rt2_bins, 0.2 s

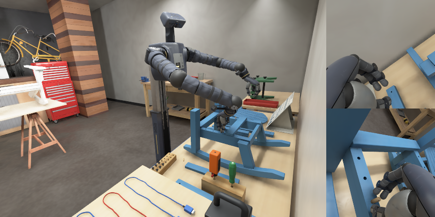R 510 -151 226, 0 0 -100, -69 72 0, 16, tips 15 32 124, 24 63 125, 6 63 125, -10 41 66, -21 39 59. L 583 263 357, 0 0 -100, -100 2 0, 17, tips 15 -31 124, 24 -62 125, 6 -63 125, -10 -40 66, -21 -39 60. Base. Camera 817 -1048 664, -62 73 -30, 77 63 -7

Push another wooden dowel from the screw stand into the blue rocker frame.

0 127 129 137 128 128 128 212 128 128 128 128 128 128 128 128 128 128 128 128 128 128 128 128 128 128 128 128 128 209 128 128 128 128 128 128 128 128 128 128 128 128 128 128 128 128 128 128
